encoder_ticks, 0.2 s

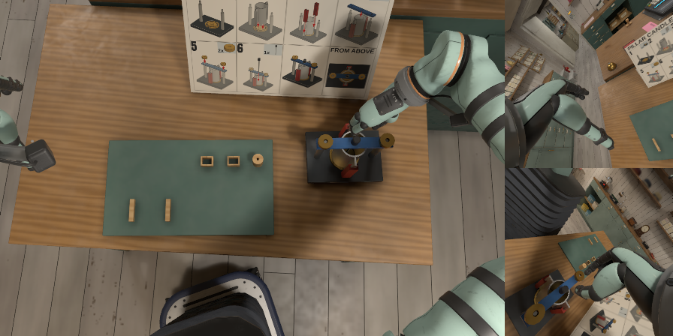R joints 68 94 -84 83 -63 90 54, 390 -449 1079, -2 0 -100, 1 100 0, 14, tips 13 21 104, 13 58 105, 5 36 62. L joints 128 49 -87 95 123 -96 103, 467 30 1350, 0 0 -100, -100 0 0, 81, tips 13 10 103, 18 -89 104, 3 -90 105. Torso joints 358. Base. Camera 226 -174 1829, 21 -7 -98, -32 -95 0
2819,3118,1096,2987,1330,3070,2663,14,13,21,104,13,58,105,5,36,62,3502,2603,1058,3131,3449,959,3223,81,13,10,103,18,-89,104,3,-90,105,358,0,0,2048

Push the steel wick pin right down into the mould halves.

done
